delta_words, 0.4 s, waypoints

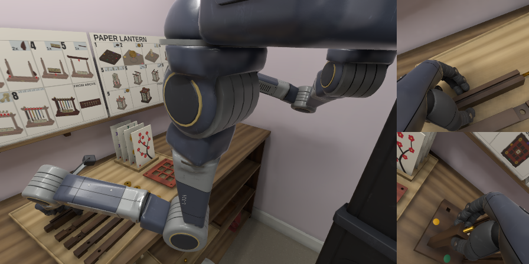R 40 312 815, 0 100 -2, -81 2 58, 17, tips 16 29 124, 25 60 126, 6 61 125, -10 43 56, -22 42 51. L -367 472 448, 14 95 26, 87 1 -49, 30, tips 15 -24 124, 24 -70 125, 7 -70 126, -10 -40 67, -21 -40 59. Base. Camera 498, 1 41 91, 100 -3 0

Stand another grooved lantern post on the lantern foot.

R right 0 tipaway 0 close 14t500501500i500499500m500499500r500500500l500500500 L close 9t500496500i500504500m500506499r500500500l500500500 B500500500
